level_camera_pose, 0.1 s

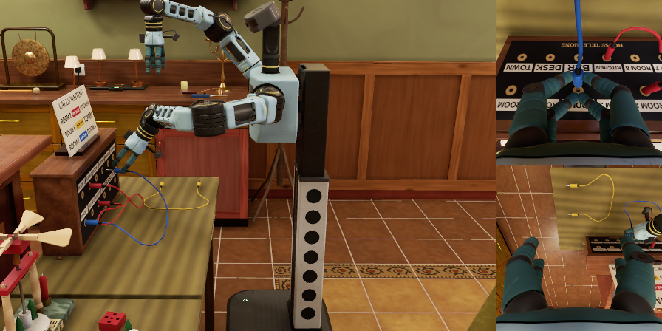R -337 271 1908, 0 100 0, 2 0 -100, 112, tips 19 -66 131, 19 66 131, -19 66 131, -19 -66 131. L -429 562 1649, -62 79 0, 0 0 -100, 10, tips 18 11 131, 19 -15 131, -19 -7 130, -19 4 131. Base. Camera 749, 0 32 95, 100 -1 0
R416568727500600500502500400112t500500500i500500500m500500500r500500500 L393640662438579500500500400010t500500500i500500500m500500500r500500500 B500500500

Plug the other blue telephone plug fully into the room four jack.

L391640662439579500500500400000t500493497i500511496m500510495r500490495
